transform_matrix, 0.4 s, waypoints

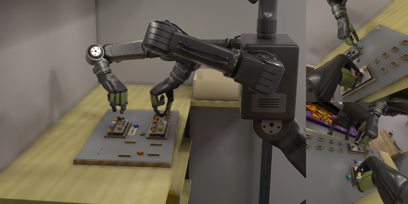R 540 -101 69, 0 -1 -100, -82 57 0, 11, tips 15 28 124, 15 65 125, 7 43 74, -10 40 66, -22 39 59. L 373 -56 77, 0 -1 -100, -100 -4 0, 5, tips 15 -32 125, 15 -60 126, 6 -44 64, -10 -41 58, -22 -41 52. Base. Camera 174 1693 581, 13 -96 -26, -99 -13 0
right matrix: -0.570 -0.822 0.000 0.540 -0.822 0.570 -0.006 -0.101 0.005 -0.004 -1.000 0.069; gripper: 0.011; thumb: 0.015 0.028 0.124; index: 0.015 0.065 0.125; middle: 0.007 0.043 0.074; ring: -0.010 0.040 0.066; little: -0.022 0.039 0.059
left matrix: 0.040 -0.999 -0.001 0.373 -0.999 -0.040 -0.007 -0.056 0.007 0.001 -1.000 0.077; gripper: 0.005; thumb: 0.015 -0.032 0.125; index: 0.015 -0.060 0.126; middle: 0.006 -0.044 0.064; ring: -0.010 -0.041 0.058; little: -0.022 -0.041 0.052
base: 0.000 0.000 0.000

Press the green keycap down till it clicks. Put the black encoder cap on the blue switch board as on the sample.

right matrix: -0.570 -0.822 0.000 0.540 -0.822 0.570 -0.006 -0.100 0.005 -0.004 -1.000 0.070; index: 0.015 0.066 0.125; middle: 0.006 0.043 0.074; little: -0.021 0.039 0.059
left matrix: 0.042 -0.999 -0.001 0.372 -0.999 -0.042 -0.009 -0.055 0.009 0.001 -1.000 0.072; gripper: 0.000; thumb: 0.016 -0.041 0.123; index: 0.017 -0.052 0.124; ring: -0.010 -0.041 0.059; little: -0.021 -0.041 0.052
